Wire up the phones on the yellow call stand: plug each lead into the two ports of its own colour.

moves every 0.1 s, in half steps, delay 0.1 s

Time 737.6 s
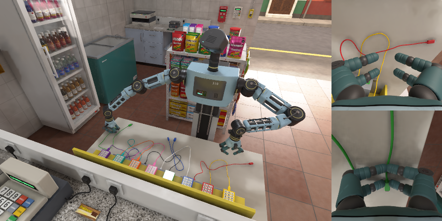C537 R391755514500600500407500536000t519495608i519506608m481511607r481489607e453659530 L600722431500600500600500498027t519522609i519478609m481478609r481522609e675654439

hold
hold
hold
R504474501 L500500500
R504442501500498500500
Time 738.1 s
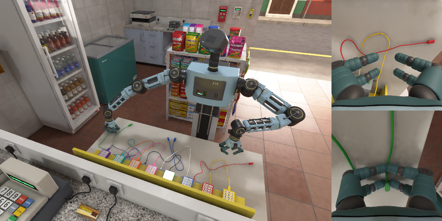C537 R391755514500600500407500536000t519495608i519506608m481511607r481489607e453658530 L600722431500600500600500498027t519522609i519478609m481478609r481522609e675654439

R507400503500490500500
R515370503502480500500
R521352504506466497500
R523344504508456497500
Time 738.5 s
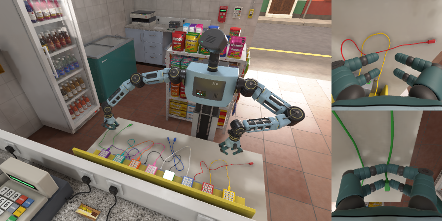C537 R392741514500600501405500530000t519495608i519506608m481511607r481489607e451643544 L600722431500600500600500498027t519522609i519478609m481478609r481522609e675654439

R523342504509450496500
R523342506512446498500e520452567
R526342508512442500500e521464559
R528342507514438499500
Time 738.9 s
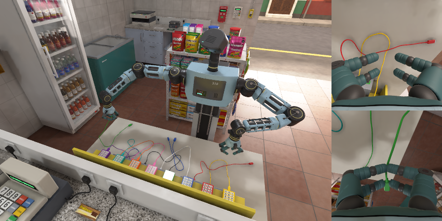C537 R396715514500600506400500503000t519495608i519506608m481511607r481489607e455634555 L600722430500600500600500498027t519522609i519478609m481478609r481522609e675654439

R532344506514434501500
R532344506516430501500
R532344506517428505500
R532344506519424507500
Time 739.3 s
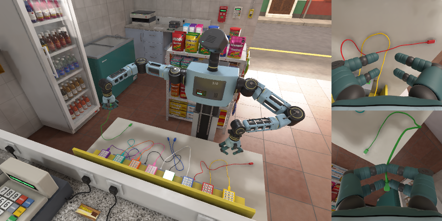C537 R400690515495599513406499466000t519495608i519506608m481511607r481489607e458630562 L600722431500600500600500498027t519522609i519478609m481478609r481522609e675654439

R533344504521422513500
R533346504523418516500
R534346506522416520500
R533348504520412523500e523472526
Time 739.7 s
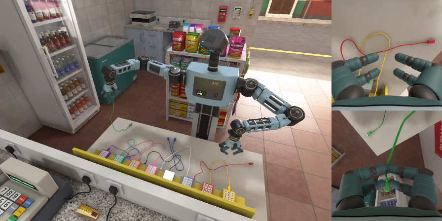C537 R404666516480596518429499429000t519495608i519506608m481511607r481489607e461627566 L600722431500600500600500498027t519522609i519478609m481478609r481522609e675654439

R533348504517410525500e537450536
R531348504514406530500e553432543
R531346503510402533500e557442547
R529346501506398535500
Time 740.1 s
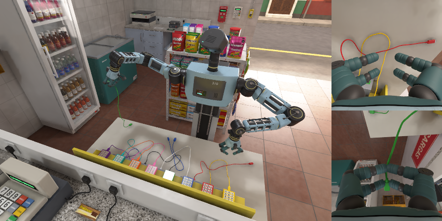C537 R409641516459590511473499404000t519495608i519506608m481511607r481489607e469618573 L600722430500600500600500498027t519522609i519478609m481478609r481522609e675654439

R526346499501396536500
R524348498494394536500
R520348498488390535500
R520346496482388534500
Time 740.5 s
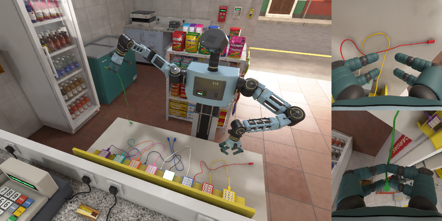C537 R412619515444582486523500403000t519495608i519506608m481511607r481489607e473618577 L600722431500600500600500498027t519522609i519478609m481478609r481522609e675654439

R519346494475384533500
R519350492471386530500
R517370491472398523500
R513398492475416517500
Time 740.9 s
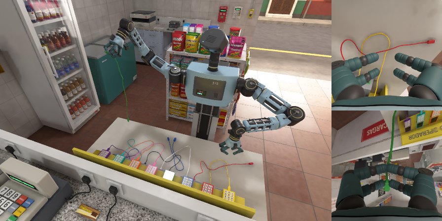C537 R416591513457567439581499442000t519495608i519506608m481511607r481489607e467620571 L600722431500600500600500498027t519522609i519478609m481478609r481522609e675654439

R509434492481442509500
R508460497487466506500
hold
hold
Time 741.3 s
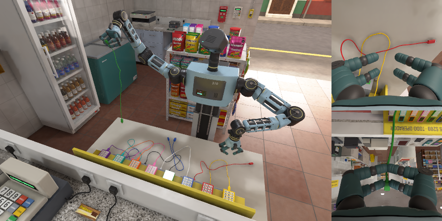C537 R417581511476558422595500470000t519495608i519506608m481511607r481489607e465615567 L600722430500600500600500498027t519522609i519478609m481478609r481522609e675654439

hold
hold
hold
hold
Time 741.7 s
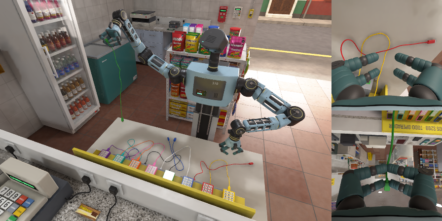C537 R417580511476557421596500471000t519495608i519506608m481511607r481489607e465615567 L600722431500600500600500498027t519522609i519478609m481478609r481522609e675654439

hold
hold
R503500504
hold
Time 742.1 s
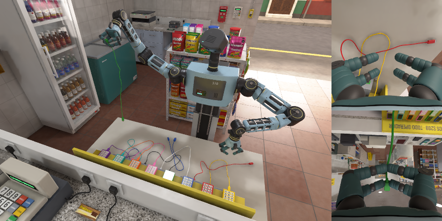C537 R417580511476557421596500471000t519495608i519506608m481511607r481489607e465615567 L600722431500600500600500498027t519522609i519478609m481478609r481522609e675654439

hold
hold
R504498501
hold
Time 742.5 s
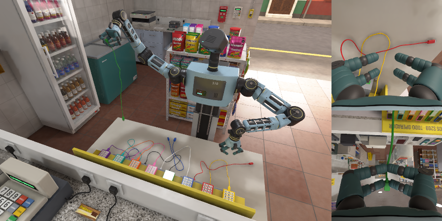C537 R417580511476557421596500471000t519495608i519506608m481511607r481489607e465616567 L600722431500600500600500498027t519522609i519478609m481478609r481522609e675654439

hold
hold
hold
hold
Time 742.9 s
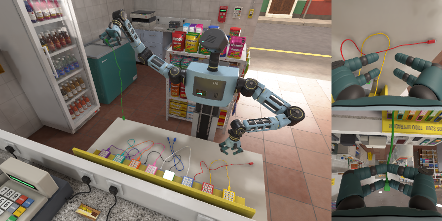C537 R417580511476557421596500471000t519495608i519506608m481511607r481489607e465616567 L600722431500600500600500498027t519522609i519478609m481478609r481522609e675654439

hold
hold
hold
hold
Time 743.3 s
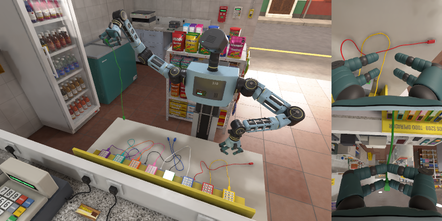C537 R417580511476557421596500471000t519495608i519506608m481511607r481489607e465616567 L600722431500600500600500498027t519522609i519478609m481478609r481522609e675654439

hold
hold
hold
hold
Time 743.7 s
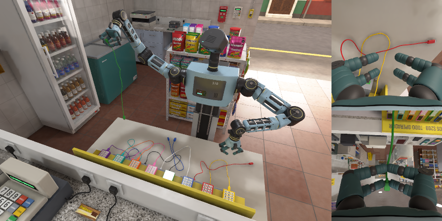C537 R417580511476557421596500471000t519495608i519506608m481511607r481489607e465616567 L600722431500600500600500498027t519522609i519478609m481478609r481522609e675654439

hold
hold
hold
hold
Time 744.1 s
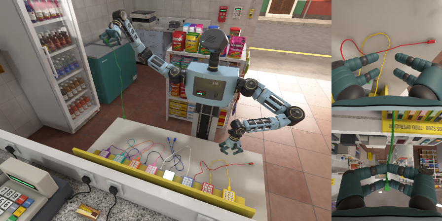C537 R417580511476557421596500471000t519495608i519506608m481511607r481489607e465616567 L600722431500600500600500498027t519522609i519478609m481478609r481522609e675654439

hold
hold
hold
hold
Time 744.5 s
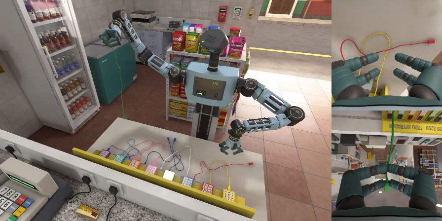C537 R417580511476557421596500471000t519495608i519506608m481511607r481489607e465616567 L600722431500600500600500498027t519522609i519478609m481478609r481522609e675654439

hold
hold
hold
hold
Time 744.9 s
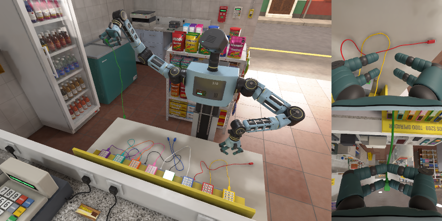C537 R417580511476557421596500471000t519495608i519506608m481511607r481489607e465616567 L600722431500600500600500498027t519522609i519478609m481478609r481522609e675654439

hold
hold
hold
R510500500500498500500
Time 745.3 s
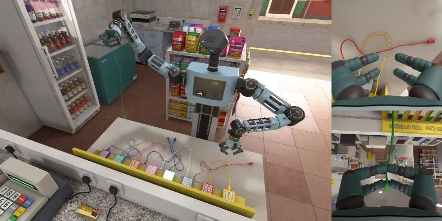C537 R417580511476557421596500471000t519495608i519506608m481511607r481489607e465616567 L600722431500600500600500498027t519522609i519478609m481478609r481522609e675654439

R546506496500492500500e502518512
R587514488500486500500e514532530
R621522484500482500500e522540543
R635526482500478500500e522542541
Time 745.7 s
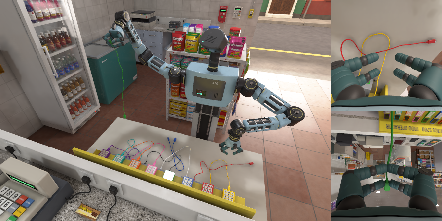C537 R427582510480557420597501476000t519495608i519506608m481511607r481489607e466620571 L600722430500600500600500498027t519522609i519478609m481478609r481522609e675654439

R641530481500476500500e518542533
R641530481502476498500
R638530479502476498500
R638528479502476498500
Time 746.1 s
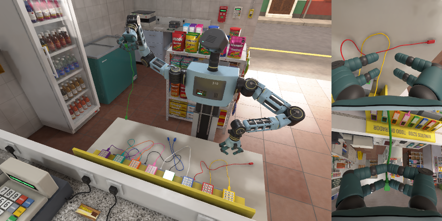C537 R449587506490557419599501488000t519495608i519506608m481511607r481489607e469626576 L600722431500600500600500498027t519522609i519478609m481478609r481522609e675654439

R638528479500474498500
R641528481500474498500e508522511
R641528481502474498500e498518500
R640528479502474498500e493514495
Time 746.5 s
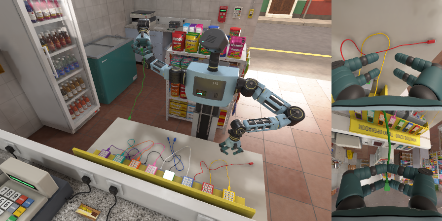C537 R472591502500557418600501501000t519495608i519506608m481511607r481489607e470630577 L600722431500600500600500498027t519522609i519478609m481478609r481522609e675654439

R638528479502474500500
R631526480500476500500
R595520487
R554512494500490498500
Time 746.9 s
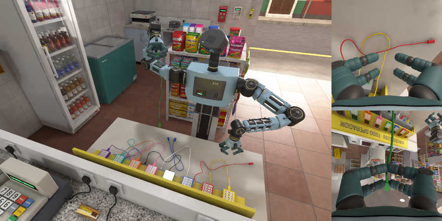C537 R493596499510558419599501513000t519495608i519506608m481511607r481489607e468631575 L600722430500600500600500498027t519522609i519478609m481478609r481522609e675654439

hold
R506500501
hold
hold
